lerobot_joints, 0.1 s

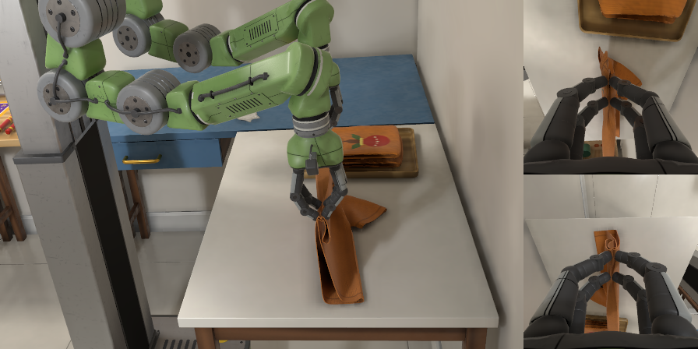R joints 17 -23 96 37 130 136 -69, 485 -318 976, 6 0 -100, -100 -1 -6, 2, tips 18 -5 146, 18 12 146, -18 8 147, -18 -8 147. L joints -22 -16 84 47 120 146 -36, 481 40 976, 6 0 -100, 100 0 6, 0, tips 18 5 147, 18 -12 147, -18 -10 148, -18 7 147. Torso joints 736. Base. Camera 532 -1261 1562, -14 87 -48, 99 10 -9
{"right_j1.pos": 17.2, "right_j2.pos": -22.9, "right_j3.pos": 96.5, "right_j4.pos": 37.1, "right_j5.pos": 129.9, "right_j6.pos": 136.4, "right_j7.pos": -68.9, "right_grip.pos": 1, "right_thumb_x.pos": 18.1, "right_thumb_y.pos": -5.2, "right_thumb_z.pos": 146.4, "right_index_x.pos": 18.4, "right_index_y.pos": 12.5, "right_index_z.pos": 146.2, "right_middle_x.pos": -18.4, "right_middle_y.pos": 8.4, "right_middle_z.pos": 146.5, "right_ring_x.pos": -18.4, "right_ring_y.pos": -8.1, "right_ring_z.pos": 147.0, "left_j1.pos": -22.4, "left_j2.pos": -16.3, "left_j3.pos": 84.4, "left_j4.pos": 46.8, "left_j5.pos": 120.0, "left_j6.pos": 145.6, "left_j7.pos": -36.3, "left_grip.pos": 0, "left_thumb_x.pos": 18.2, "left_thumb_y.pos": 4.6, "left_thumb_z.pos": 146.9, "left_index_x.pos": 18.4, "left_index_y.pos": -11.6, "left_index_z.pos": 147.3, "left_middle_x.pos": -18.4, "left_middle_y.pos": -9.6, "left_middle_z.pos": 147.7, "left_ring_x.pos": -18.4, "left_ring_y.pos": 6.6, "left_ring_z.pos": 147.5, "t1.pos": 736.1, "forward.pos": 0.0, "left.pos": 0.0, "turn_left.pos": 0.0}

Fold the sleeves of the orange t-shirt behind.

{"right_j1.pos": 18.3, "right_j2.pos": -28.8, "right_j3.pos": 96.4, "right_j4.pos": 42.1, "right_j5.pos": 132.0, "right_j6.pos": 134.2, "right_j7.pos": -68.3, "right_grip.pos": 0, "right_thumb_x.pos": 18.2, "right_thumb_y.pos": 18.4, "right_thumb_z.pos": 132.5, "right_index_x.pos": 18.4, "right_index_y.pos": -21.0, "right_index_z.pos": 126.8, "right_middle_x.pos": -18.4, "right_middle_y.pos": -25.0, "right_middle_z.pos": 125.7, "right_ring_x.pos": -18.4, "right_ring_y.pos": 25.7, "right_ring_z.pos": 125.2, "left_j1.pos": -23.4, "left_j2.pos": -21.1, "left_j3.pos": 83.3, "left_j4.pos": 52.2, "left_j5.pos": 121.4, "left_j6.pos": 143.8, "left_j7.pos": -33.8, "left_grip.pos": 0, "left_thumb_x.pos": 18.3, "left_thumb_y.pos": -19.8, "left_thumb_z.pos": 132.6, "left_index_x.pos": 18.4, "left_index_y.pos": 24.5, "left_index_z.pos": 125.4, "left_middle_x.pos": -18.4, "left_middle_y.pos": 26.1, "left_middle_z.pos": 124.1, "left_ring_x.pos": -18.4, "left_ring_y.pos": -28.1, "left_ring_z.pos": 123.8, "t1.pos": 736.1, "forward.pos": 0.0, "left.pos": 0.0, "turn_left.pos": 0.0}
